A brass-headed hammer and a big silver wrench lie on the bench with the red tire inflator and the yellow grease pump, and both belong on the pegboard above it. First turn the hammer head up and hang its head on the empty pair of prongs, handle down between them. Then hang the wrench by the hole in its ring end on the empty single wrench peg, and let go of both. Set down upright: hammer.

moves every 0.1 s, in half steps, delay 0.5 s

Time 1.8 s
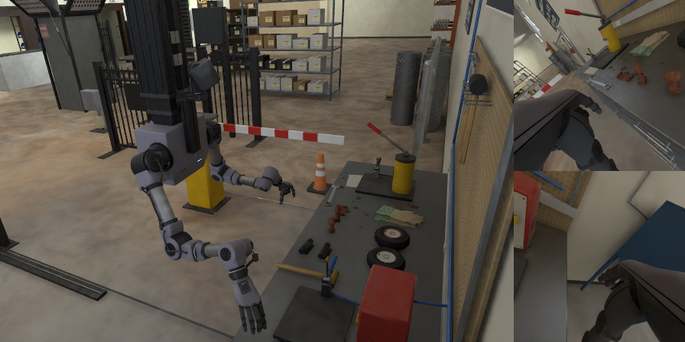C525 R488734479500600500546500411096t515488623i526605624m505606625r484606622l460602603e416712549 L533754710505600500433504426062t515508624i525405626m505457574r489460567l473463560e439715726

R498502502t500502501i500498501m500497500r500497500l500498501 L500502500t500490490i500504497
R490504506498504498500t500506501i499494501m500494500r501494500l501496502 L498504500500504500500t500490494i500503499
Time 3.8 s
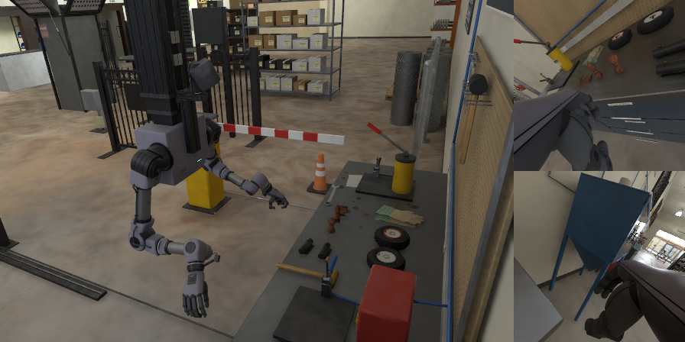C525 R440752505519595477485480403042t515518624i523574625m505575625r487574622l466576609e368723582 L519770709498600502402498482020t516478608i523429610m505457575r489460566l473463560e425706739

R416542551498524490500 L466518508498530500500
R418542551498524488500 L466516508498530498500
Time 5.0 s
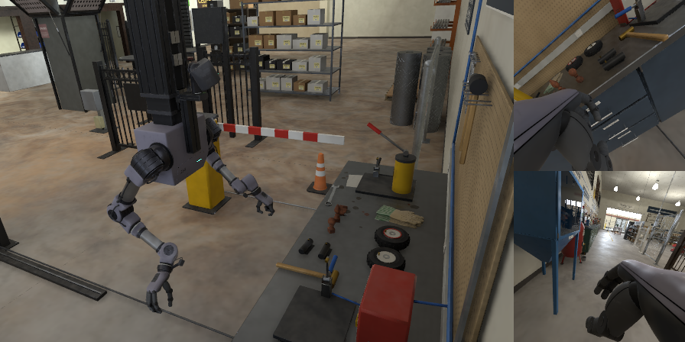C525 R395775533525588459437483424039t515520624i523574625m505574625r487574622l466575609e337705611 L502781712500600500408500539020t516478608i523429610m505457575r489460566l473463560e418691752

B504504501
B509509503
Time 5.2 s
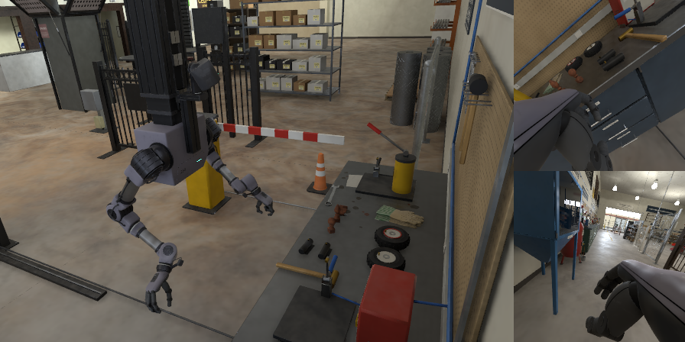C525 R394775533525588459437483424039t515520624i523574625m505574625r487574622l466575609e337704612 L502781712500600500408500539020t516478608i523429610m505457575r489460566l473463560e418690753

B514514505
B520520506
B525525508
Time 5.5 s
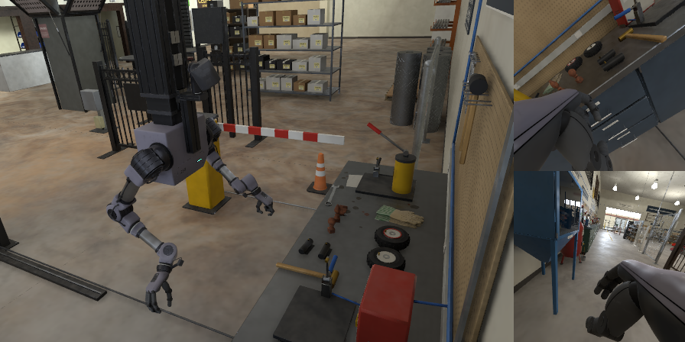C525 R394775533525588459437483424039t515520624i523574625m505574625r487574622l466575609e337704612 L502781712500600500408500539020t516478608i523429610m505457575r489460566l473463560e418690753

B529530510
B533534511
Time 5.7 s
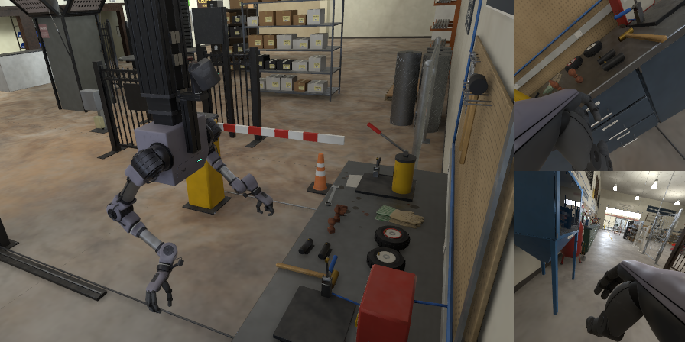C525 R395775533525588459437483424039t515520624i523574625m505574625r487574622l466575609e337704612 L502781712500600500408500539020t516478608i523429610m505457575r489460566l473463560e419690753

B537538512
B541542513
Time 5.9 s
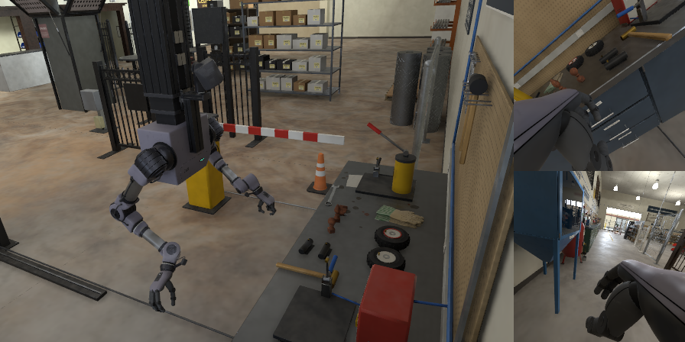C525 R399775534525588460438483424039t515520624i523574625m505574625r487574622l466575609e341704613 L505781714500600500408500538020t516478608i523429610m505457575r489460566l473463560e421690755

B544545514
B546547515
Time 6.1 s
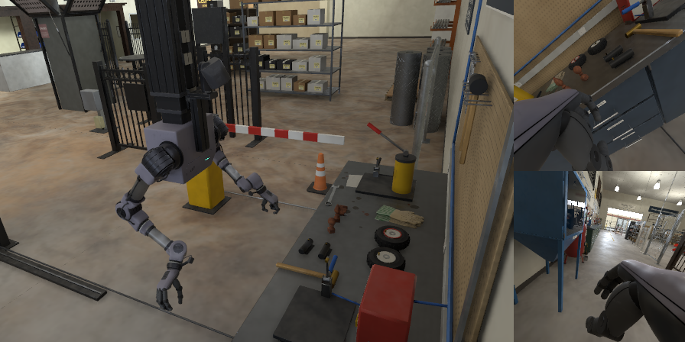C525 R408775536526588460439483423039t515520624i523574625m505574625r487574622l466575609e349704615 L511781718500600500407500537020t516478608i523429610m505457575r489460566l473463560e427690757

B549550516
B549551516
